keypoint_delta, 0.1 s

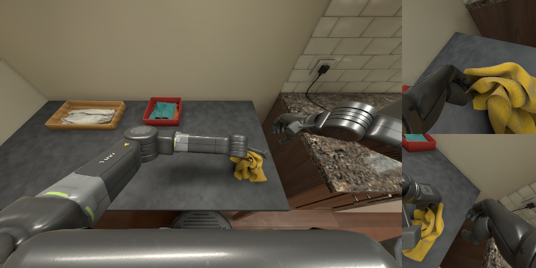R 300 420 307, 0 100 0, -14 0 99, 32, tips 15 24 124, 21 70 126, 4 70 126, -13 71 122, -27 73 109. L 168 573 330, 0 100 0, -34 0 -94, 5, tips 15 -35 124, 21 -54 126, 4 -56 126, -12 -59 121, -28 -56 110. Base. Head 0 53. Camera 592, 0 80 60, 100 0 0

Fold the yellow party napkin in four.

R500500500t500500500i500500500m500500500r500500500l500500500 L500500500502500505498500495t500496500i500507499m500506500r500505500l501506499 B500500500
